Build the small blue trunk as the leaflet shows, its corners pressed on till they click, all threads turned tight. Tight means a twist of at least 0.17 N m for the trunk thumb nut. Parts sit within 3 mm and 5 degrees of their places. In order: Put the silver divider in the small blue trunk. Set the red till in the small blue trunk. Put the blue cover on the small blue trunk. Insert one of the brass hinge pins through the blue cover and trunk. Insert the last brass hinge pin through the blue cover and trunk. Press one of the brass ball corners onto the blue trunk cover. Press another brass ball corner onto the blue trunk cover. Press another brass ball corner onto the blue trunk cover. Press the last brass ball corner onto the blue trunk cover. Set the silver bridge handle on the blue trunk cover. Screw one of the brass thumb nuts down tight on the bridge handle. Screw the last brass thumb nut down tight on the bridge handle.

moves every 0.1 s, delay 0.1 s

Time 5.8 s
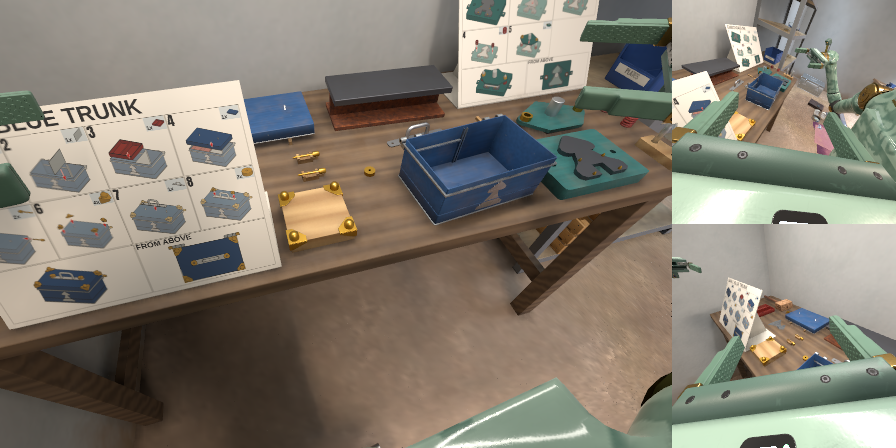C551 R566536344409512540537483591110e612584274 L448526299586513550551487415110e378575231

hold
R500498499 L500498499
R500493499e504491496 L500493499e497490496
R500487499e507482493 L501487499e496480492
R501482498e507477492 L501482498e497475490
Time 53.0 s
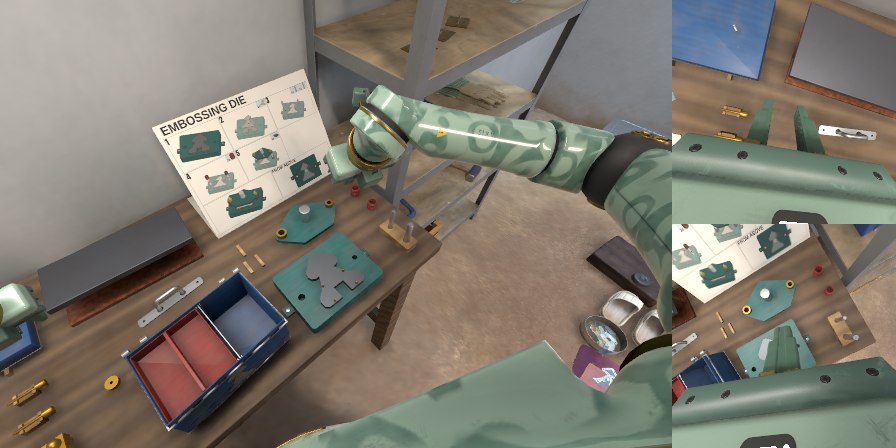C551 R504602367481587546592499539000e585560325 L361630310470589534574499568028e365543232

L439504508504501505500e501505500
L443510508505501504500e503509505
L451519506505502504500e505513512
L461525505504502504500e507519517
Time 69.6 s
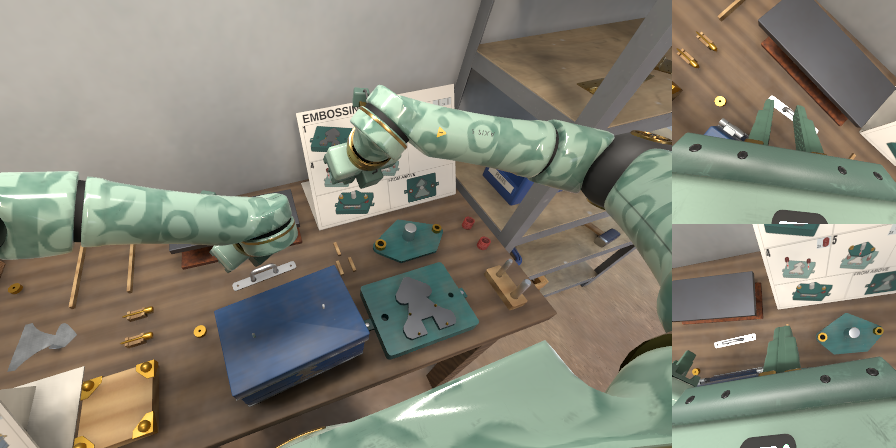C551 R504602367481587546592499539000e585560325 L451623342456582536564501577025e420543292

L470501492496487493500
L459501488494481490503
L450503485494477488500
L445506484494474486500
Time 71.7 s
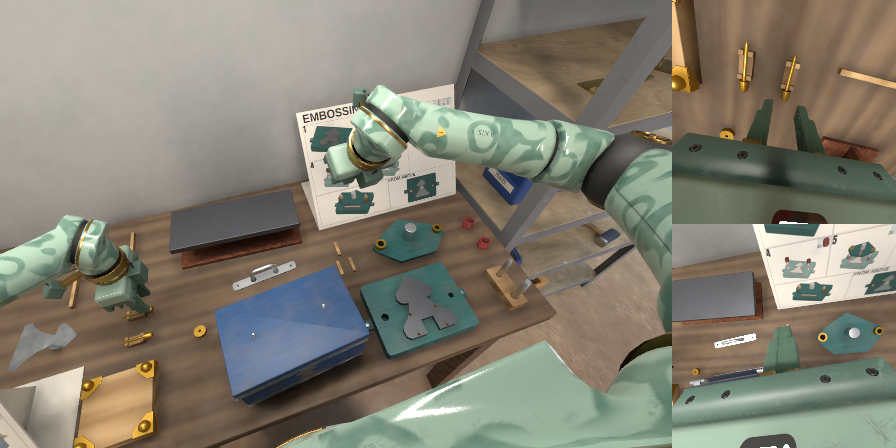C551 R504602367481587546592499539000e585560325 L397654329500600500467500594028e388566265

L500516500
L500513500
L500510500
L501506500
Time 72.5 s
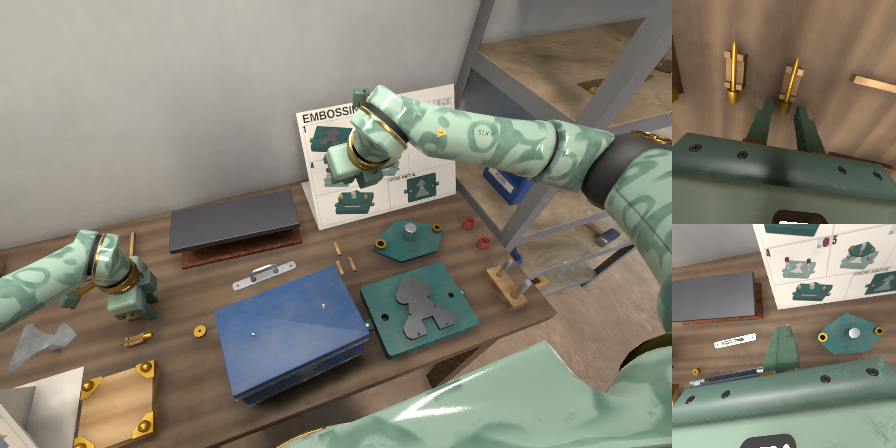C551 R504602367481587546592499539000e585560325 L397663330500600500467500594028e394571267

hold
hold
hold
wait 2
L500494499500501500500
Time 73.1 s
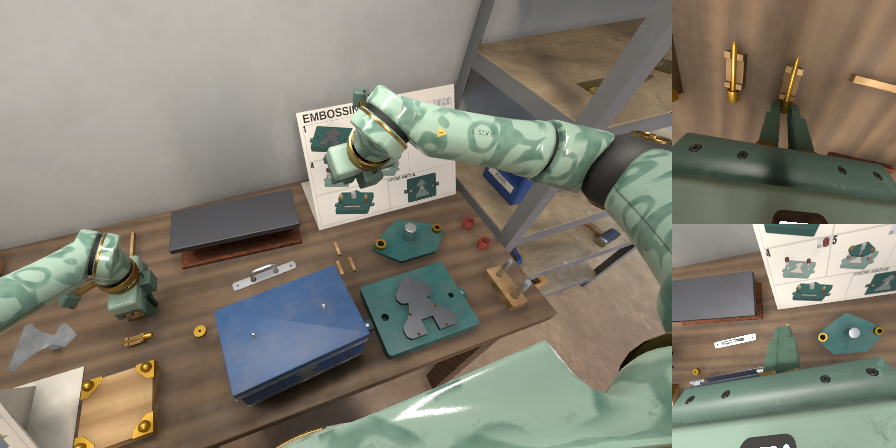C551 R504602367481587546592499539000e585560325 L397662330500600500467500595011e394571267

L501487499500502500500
L503483497500508501500
L505483495499516503500
L507485492499525504500
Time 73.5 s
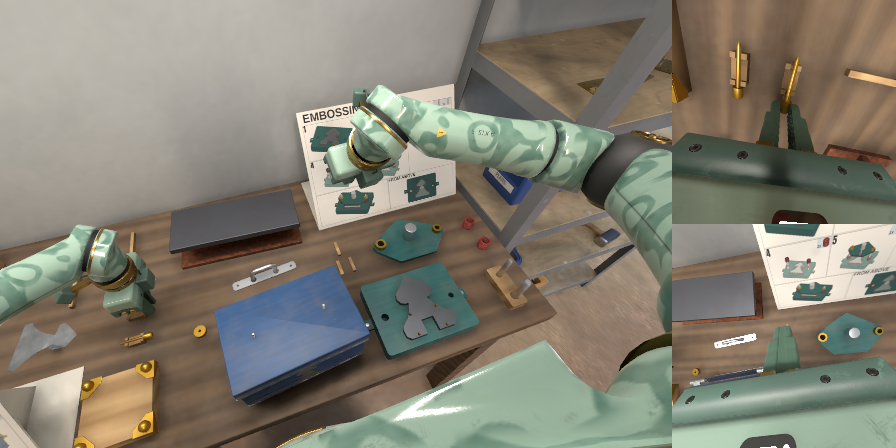C551 R504602367481587546592499539000e585560325 L398658329499600500473500596011e390568266

L510487490499532505500
L512488489500536506500
L512488488501538506500
L513488489502539506500
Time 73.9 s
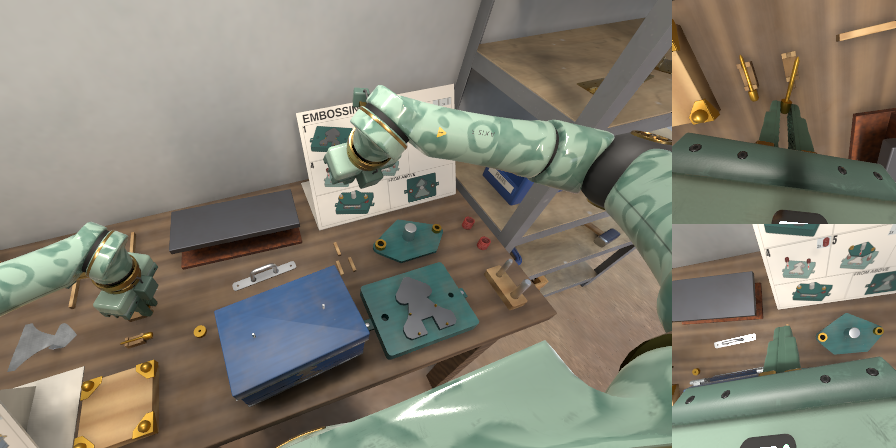C551 R504602367481587546592500539000e585560325 L402652325491600502517500598011e386562264

L513489490503538506500
L513489490504538505500e489484493
L514488490505539504500
L515488490505539503500
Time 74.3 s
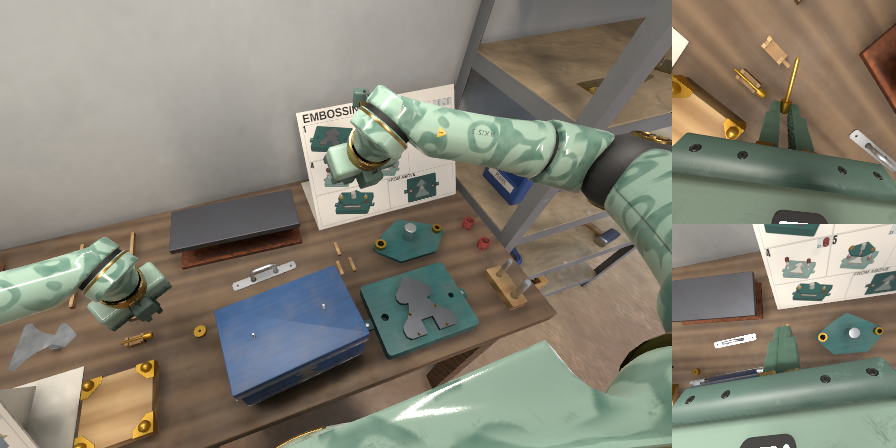C551 R504602367481587546592500539000e585560325 L407647321486598514569500572011e380556261

L516489490506538502500
L516488490507538501500
L516488490507538501500e488487486
L517488489507538500500e489486487
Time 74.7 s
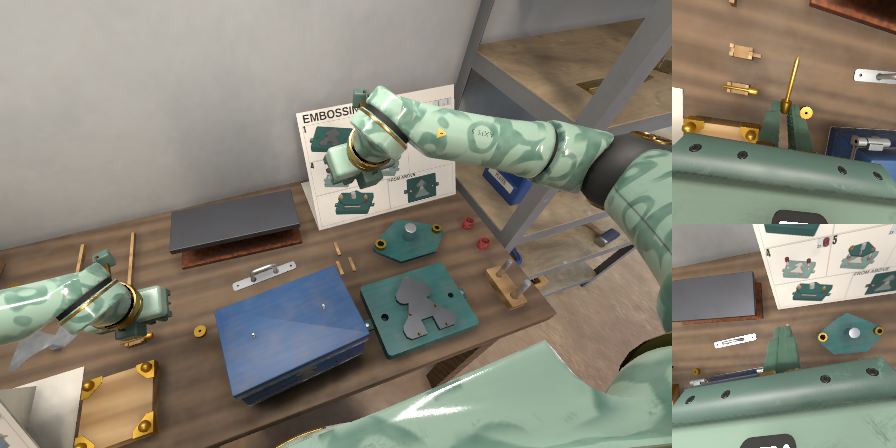C551 R504602367481587546592500539000e585560325 L414642317494595530598499521011e375551256

L518488489507539499500e490487486
L518488488506539497500e491488485
L518488487506539496500e492491485
L518488487506539495500e493493486
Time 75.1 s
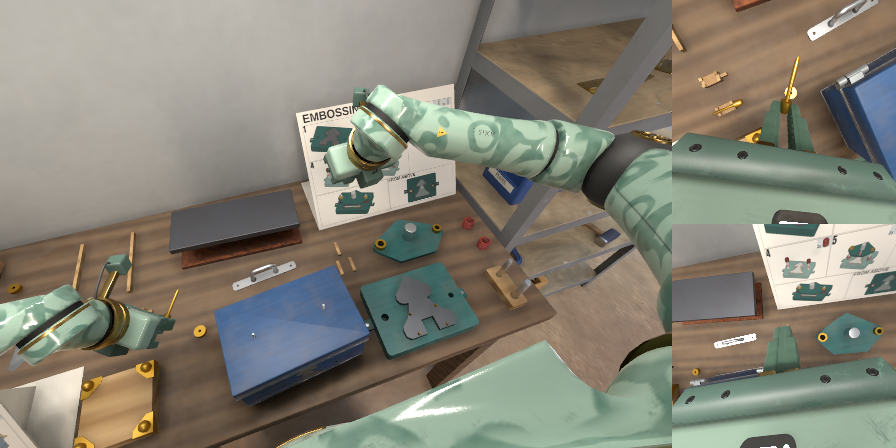C551 R504602367481587546592500539000e585560325 L421637312515592537593500464011e371545250

L517489487506537495500e495496489
L515489488505533495500e496498491
L514490489503529495500e498499496
L510493492502521496500e500498500
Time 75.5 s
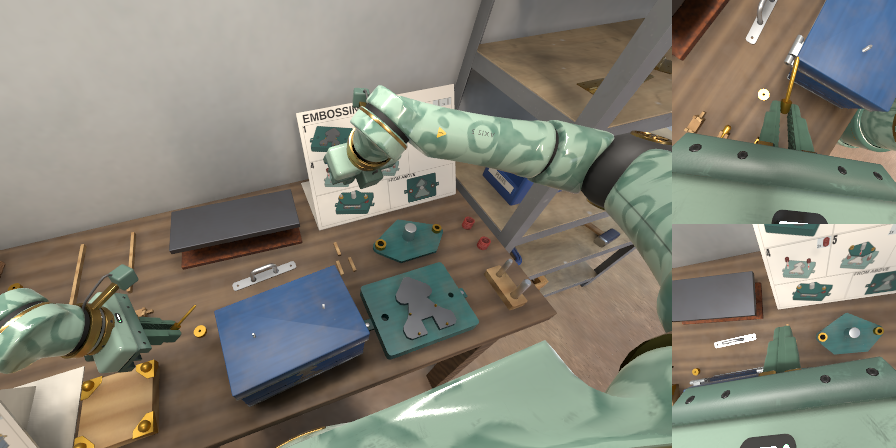C551 R504602367481587546592499539000e585560325 L429632306539587530560501420011e368543245

L506496495501514498500
L503498497
L501499499500502500500
hold
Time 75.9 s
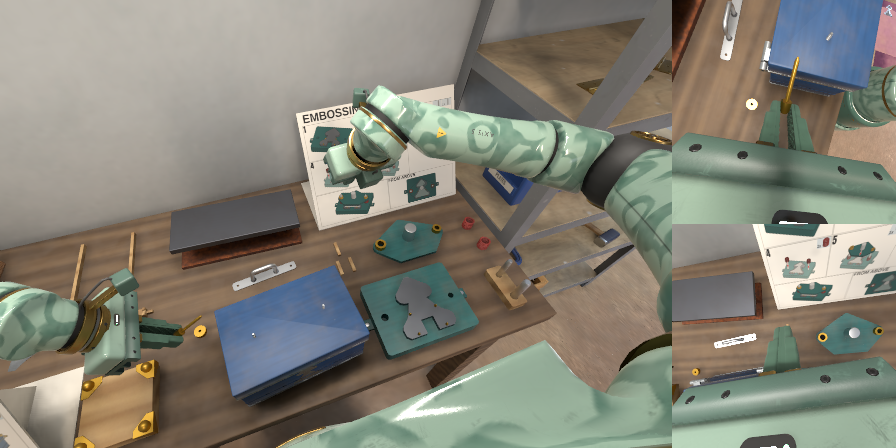C551 R504602367481587546592499539000e585560325 L432630304548585521541500409011e368543245

hold
L499500499497500502500
L498499499493500504500
L495497499487501509500
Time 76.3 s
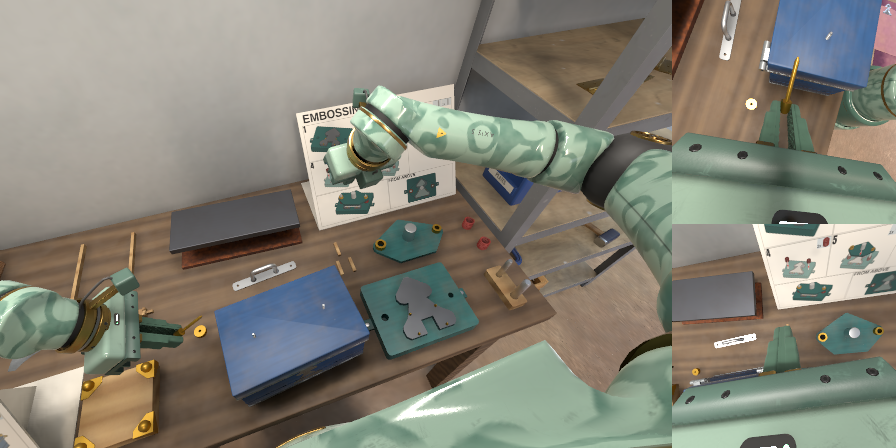C551 R504602367481587546592499539000e585560325 L431630304547586520540499408011e369542246

L493495499481503513500
L492495498476505516500
L491495499474506517500
L491499502478505515500
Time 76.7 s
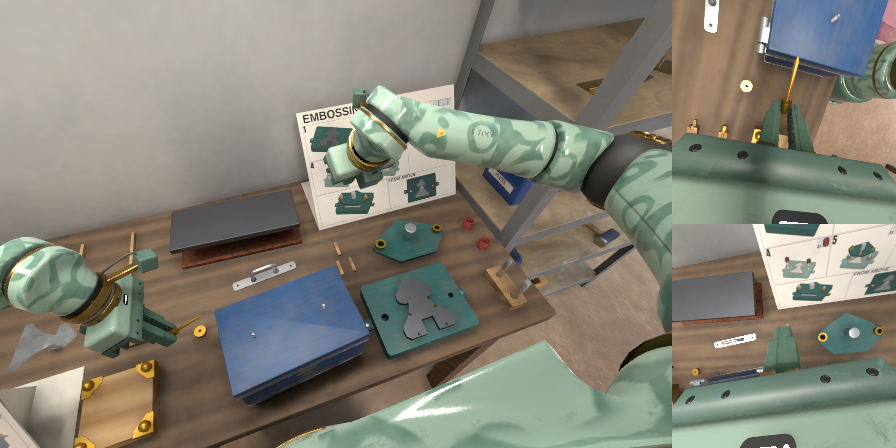C551 R504602367481587546592499539000e585560325 L429629303532594495538482409011e374536258

L493504506485505511500
L495512508492503506500e517513518
L496517510496501503500e512520511
L496520512
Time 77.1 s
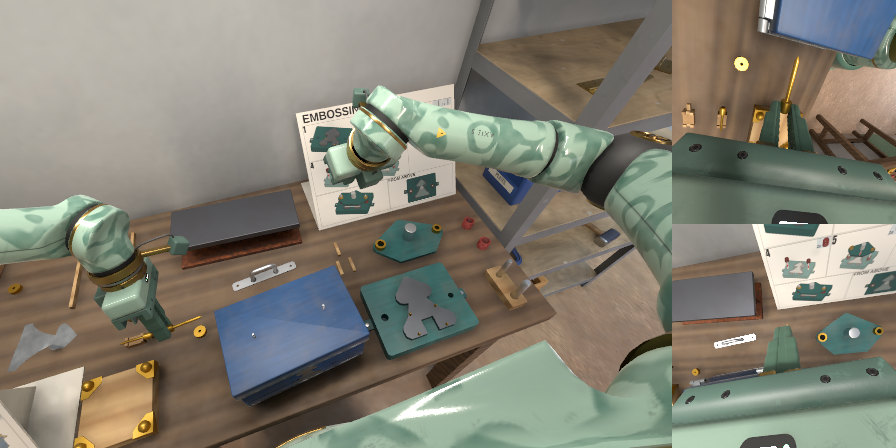C551 R504602367481587546592499539000e585560325 L426631305516594470537466413011e385537272

L497521513
L498520511
L499517508
L501512505
